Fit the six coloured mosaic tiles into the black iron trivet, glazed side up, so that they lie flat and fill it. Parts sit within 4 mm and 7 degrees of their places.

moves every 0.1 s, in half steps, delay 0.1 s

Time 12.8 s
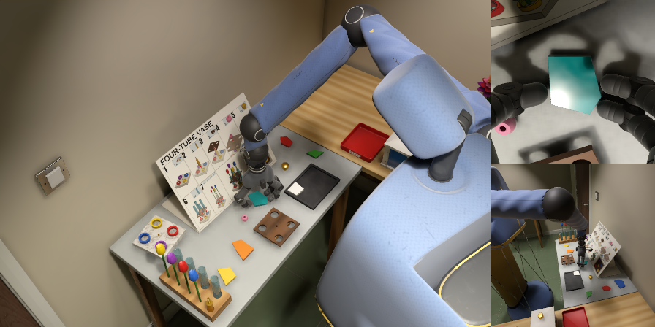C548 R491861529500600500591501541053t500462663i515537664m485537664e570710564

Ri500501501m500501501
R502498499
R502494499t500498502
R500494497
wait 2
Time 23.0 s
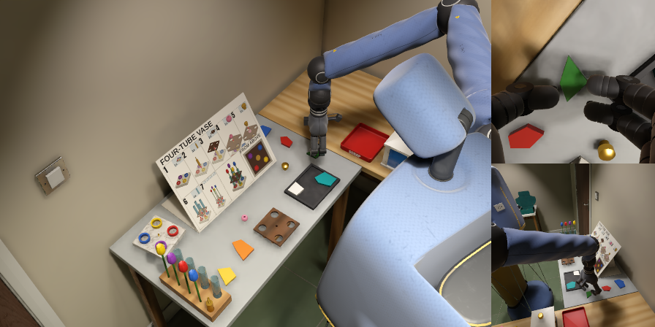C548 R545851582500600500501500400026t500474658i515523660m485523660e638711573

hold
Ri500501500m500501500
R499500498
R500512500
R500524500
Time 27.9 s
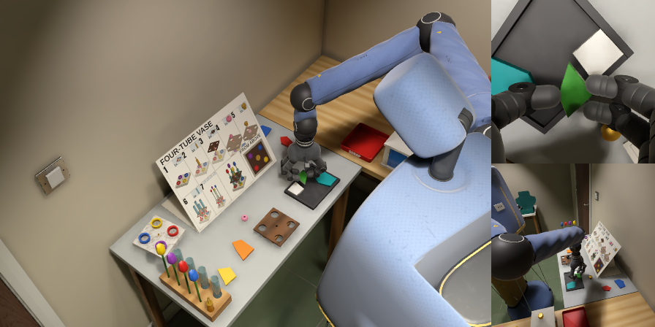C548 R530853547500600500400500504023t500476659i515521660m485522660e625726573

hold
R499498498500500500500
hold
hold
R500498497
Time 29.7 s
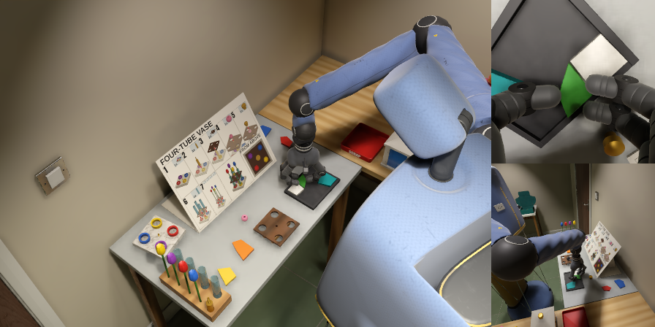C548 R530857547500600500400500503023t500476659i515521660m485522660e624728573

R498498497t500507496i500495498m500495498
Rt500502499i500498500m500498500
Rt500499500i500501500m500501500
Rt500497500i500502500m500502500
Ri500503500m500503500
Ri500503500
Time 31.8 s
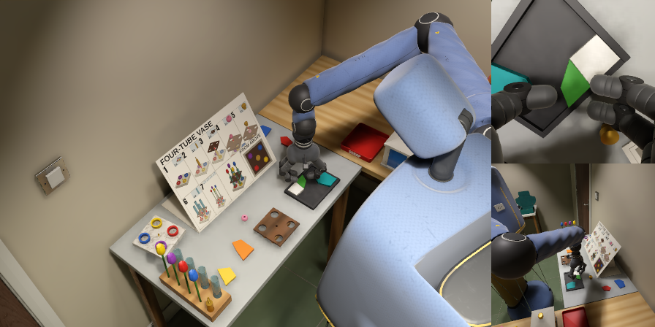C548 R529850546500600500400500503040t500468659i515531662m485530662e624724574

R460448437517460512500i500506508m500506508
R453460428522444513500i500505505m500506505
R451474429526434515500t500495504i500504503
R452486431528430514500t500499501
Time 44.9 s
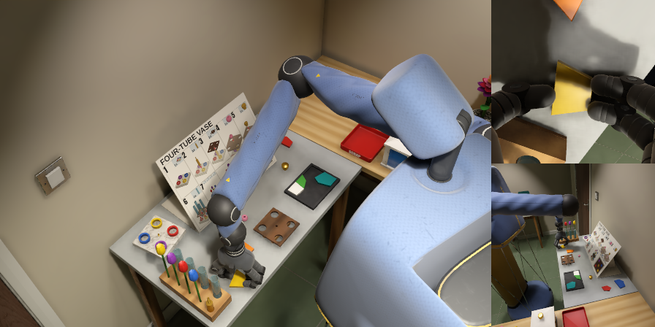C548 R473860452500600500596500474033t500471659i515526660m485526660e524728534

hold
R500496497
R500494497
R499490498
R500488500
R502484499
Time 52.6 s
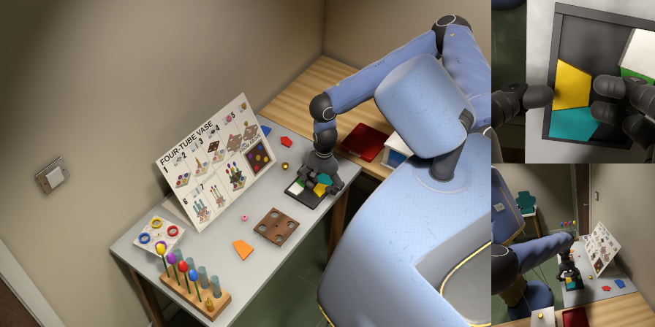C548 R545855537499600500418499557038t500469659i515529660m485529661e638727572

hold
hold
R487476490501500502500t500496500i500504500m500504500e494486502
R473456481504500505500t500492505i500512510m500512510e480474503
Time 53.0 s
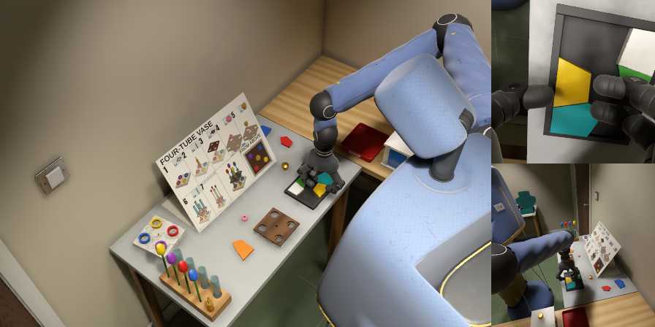C548 R545854537499600500418499557038t500469659i515529660m485529661e637726573

R452452466512496509500t500488511m500511510e464482505
R439462453519490516500t500491510i500508509m500508509e451498502
R433470448526484521500t500494506i500503503m500503503e450508503
R435478447527482522500t500497502e447512503
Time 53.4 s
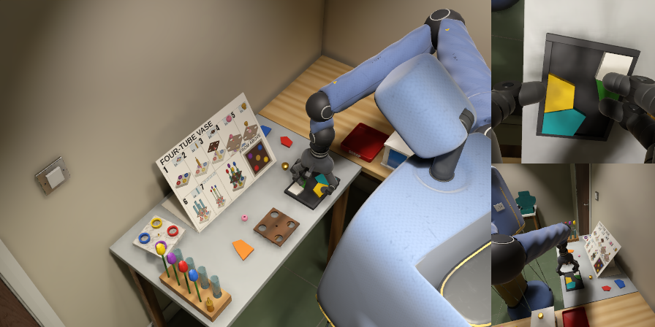C548 R535845530490599510416487552061t500457669i515541671m485541671e627723574

R433484445525480523500t500499501i500501501e447522500
R431488442524480525500t500497501e446528498
R423492435516478518500t500501499e428526494
R414492430510474510500e411518492
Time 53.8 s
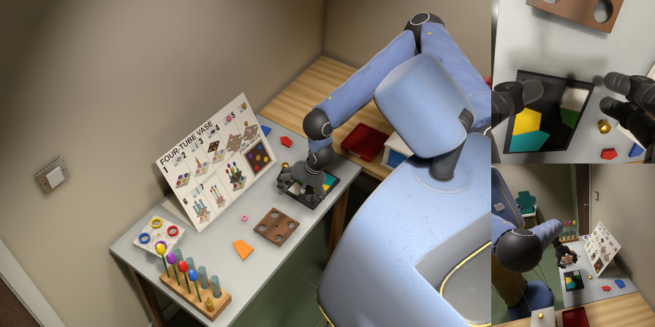C548 R520842520472593524413465536065t500455671i515542672m485542671e611727573

R407492427505474504500t500502499e404516490
R409496426500474500500e407512483
R411498429496476491500
R418500434490476480500
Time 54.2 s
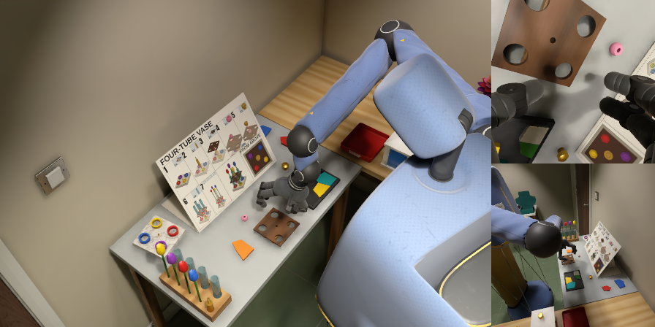C548 R501842505467592520409463518063t500456670i515543672m485542671e588729569

R425500441487478472500
R433502448484482469500e391462465
R437504453486484468500e383446458
R439508453487484470500e392466454
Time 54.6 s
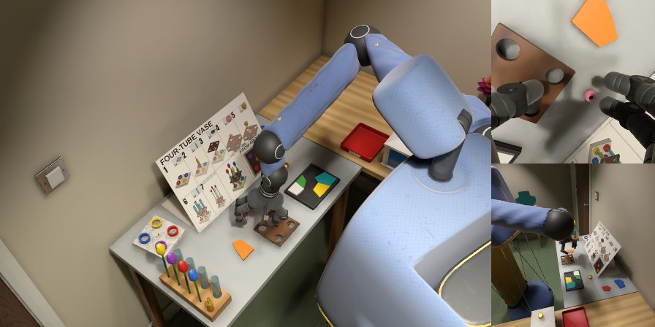C548 R486843493484598507402483507063t500456670i515542672m485542671e563722561

R445514454489488476500e415500457
R453520461492492483500e422494456
R469524473e442480466
R484522485500500497500e468488481
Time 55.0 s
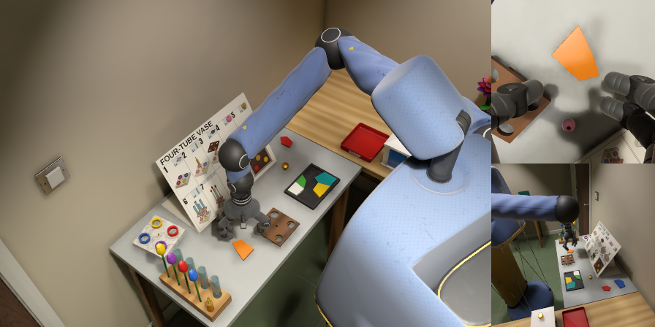C548 R475847485500600500400500499063t500456670i515542672m485542671e546719552

R495514494500500500500e490502493
R499506496
hold
hold
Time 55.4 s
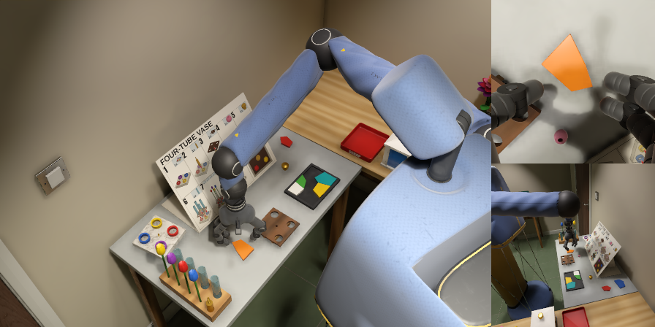C548 R474849484500600500400500499063t500456670i515542672m485542671e544719551

hold
hold
R500512497
R502526496
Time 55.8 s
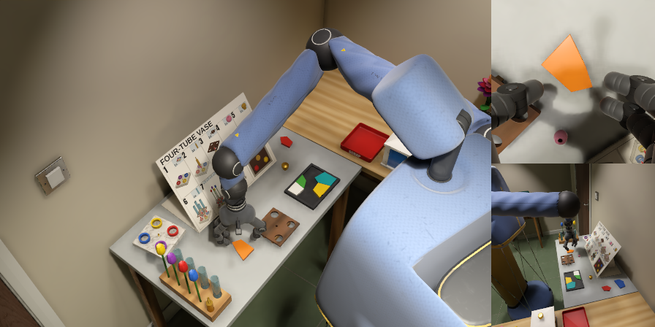C548 R474850484500600500400500499063t500456670i515542672m485542671e544720551

R502532496
R499526498
R499520498
R500516497
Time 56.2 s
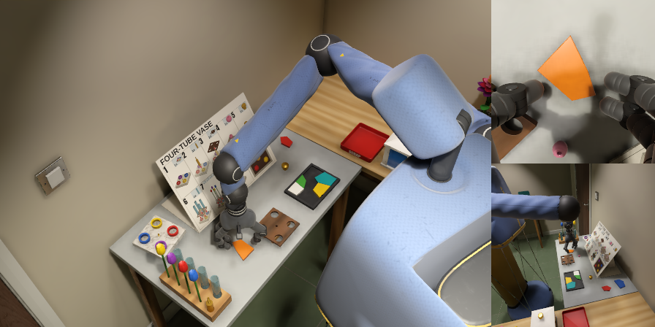C548 R474856484500600500400500499063t500456670i515542672m485542671e544724550

R500510497
R498504497
R493500498
R489500496
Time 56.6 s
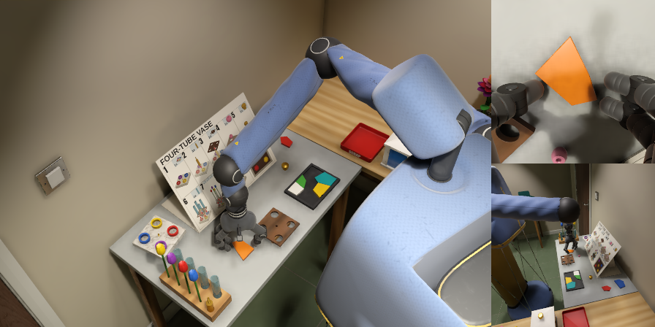C548 R474858483500600500400500499063t500456670i515542672m485542671e544726550

R482498493
R480498493
R482498493
R486498495
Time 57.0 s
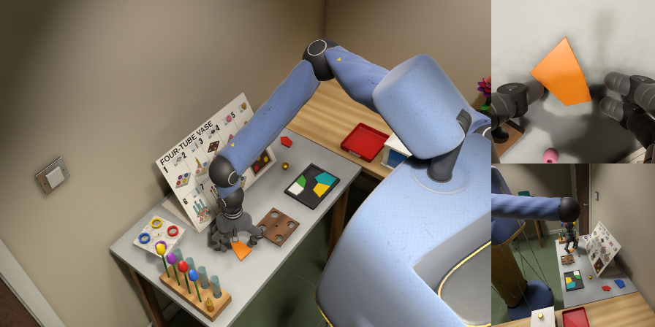C548 R471858483500600500400500499063t500456670i515542672m485542671e541726548

R492494496e496494498
R498490497e497490500
R500482497
R500478497
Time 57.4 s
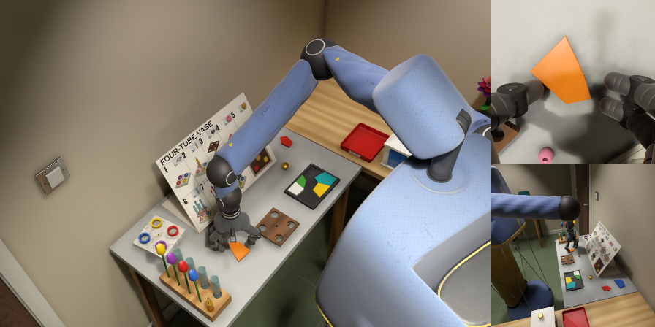C548 R470857482500600500400500499063t500456670i515542672m485542671e540724548

R499476498
R500480497
hold
R499494498
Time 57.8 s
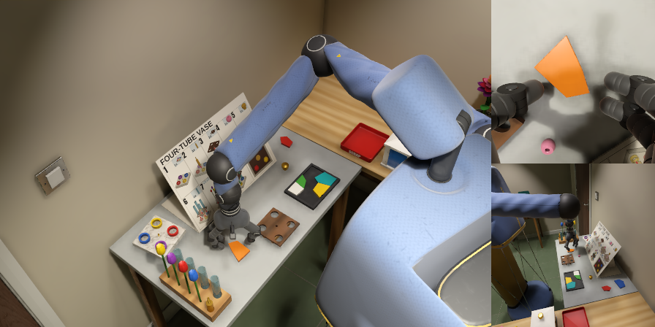C548 R470853482500600500400500499063t500456670i515542672m485542671e541722549

hold
hold
R507496490500486500500t500502498i500496494m500496494
R514492482500470500500t500505492i500495492m500495492
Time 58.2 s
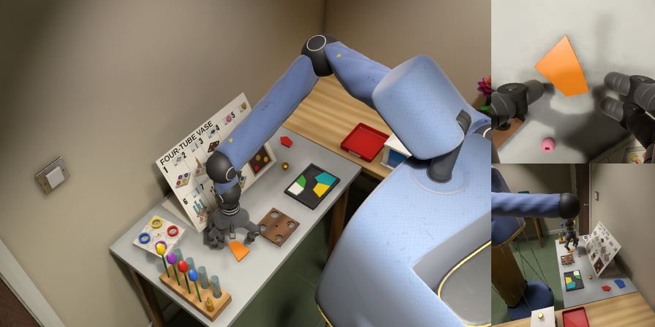C548 R470853482500600500400500496062t500457670i515541671m485541670e541722548

R516492478500458500500i500495492
R517494477500454500500t500503494i500497495m500498496e491480494
R516496478500456500500t500502497m500499498
R514496479500462500500i500501500m500501500
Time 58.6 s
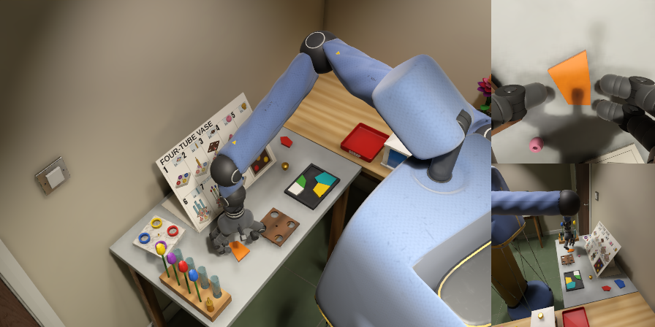C548 R473851478500600500406500465051t500462662i515536662m485536663e539718548

R512498483502472499500t500500505i500498499m500498499
R509498486502482499500t500498503i500500499m500500499
R506498491499490498500t500500501i500499500m500499500
Rt500501496i500501500m500501500
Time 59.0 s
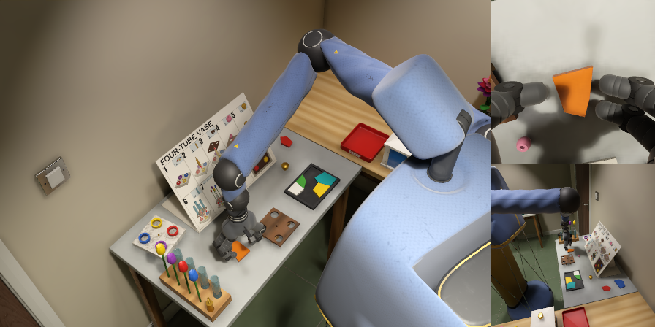C548 R476852475500600500413500451051t500461664i515535662m485535662e538717547

hold
hold
R500512497
R500526497
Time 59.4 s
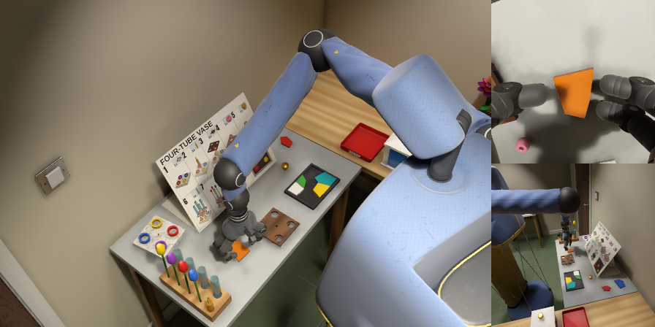C548 R476852475500600500413500451051t500463661i515536662m485536662e538717547

R500530497
R498526497e498518497
R499522496e498514497
R500516497
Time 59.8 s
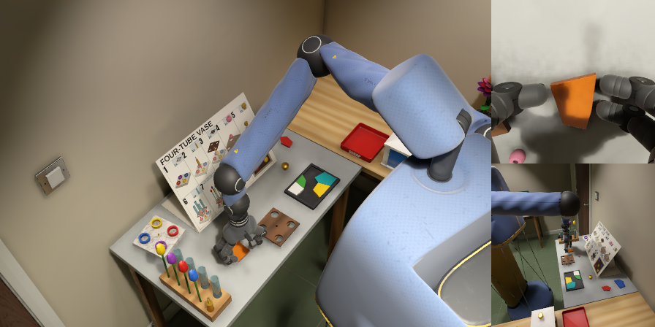C548 R476858475501600499413500451051t500463661i515536662m485536662e537721546

R500510497
R499506498
hold
hold
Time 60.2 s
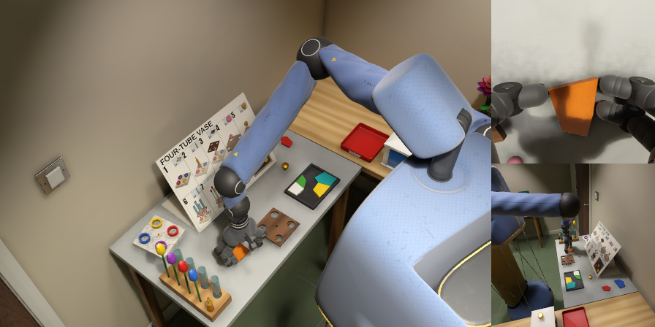C548 R476860475500600500413500451051t500463661i515536662m485536662e537723546

hold
Rt500505498i500495498m500495498
hold
Rm500495498
Ri500496499m500496499
Rt500497501i500499499m500499499
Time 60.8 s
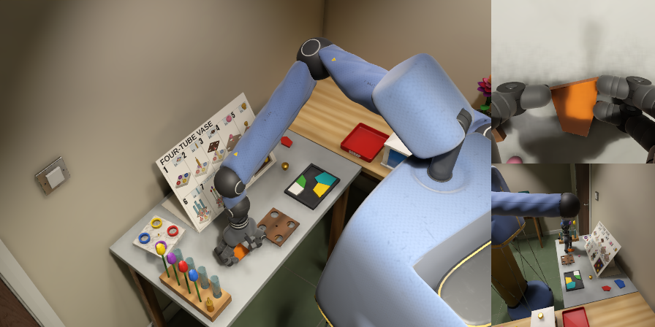C548 R476860475500600500413500451043t500465659i515532660m485531660e537723546

Rt500501500i500497499m500497499
Rt500505499i500495498m500495498
Rt500508497i500493498m500493498
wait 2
R500496497
hold
R499492498t500508496
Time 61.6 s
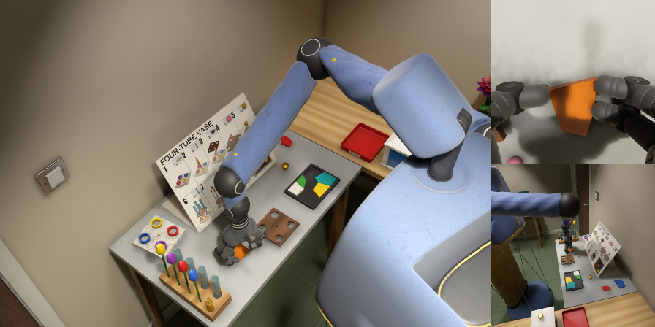C548 R476860475500600500413500451043t500465660i515531660m485531660e537723546

R499490498
R499484498
R502480499
R506464505501498502500
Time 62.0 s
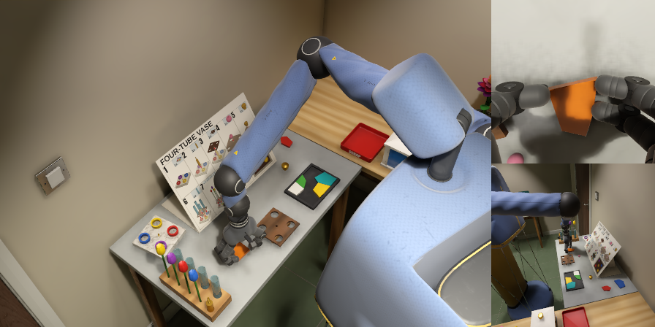C548 R476858475500600500413500451043t500465659i515531660m485531660e538721546

R515452514502496503500
R534450535504486509500e548448537
R551454554509474518500
R566464570517460525500
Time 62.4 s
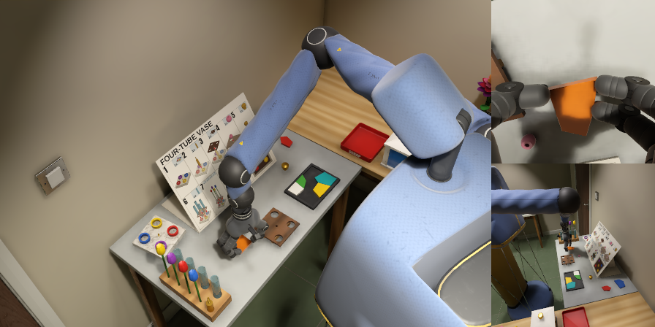C548 R480849480495600502417497445043t500465659i515531660m485531660e547711553

R571474577525450529500
R572486578531444527500e611474554
R572492578536444521500e608484546
R569496581536446511500e603486540
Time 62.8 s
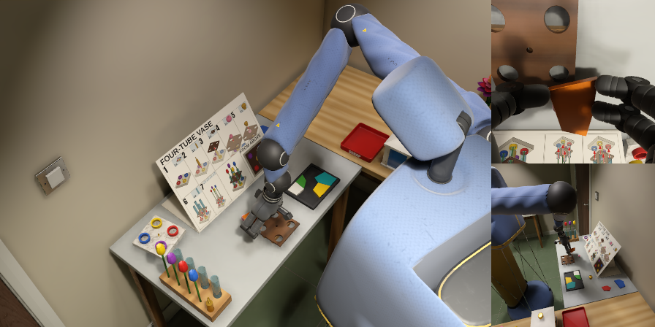C548 R495844497473595514443496418043t500465659i515531660m485531660e570705564

R569502581534448499500e597486532
R567500585532448489500e591478527
R567504582528448481500e586472520
R566502583524450479500e590476520
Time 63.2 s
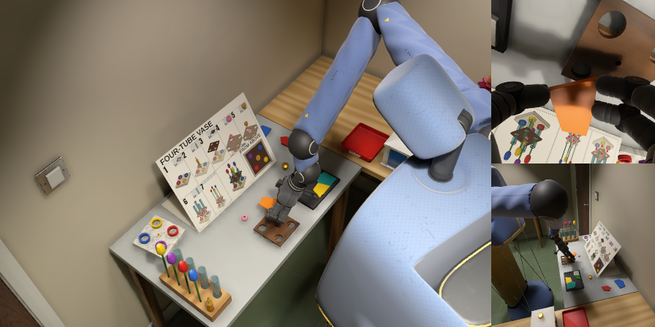C548 R509845515467591524478517404043t500465659i515531660m485531660e588700570

R566504583522450476500e611502521
R564502585513448470500e628516521
R564506585502446463500e635536516
R564504587493448460500e620534509
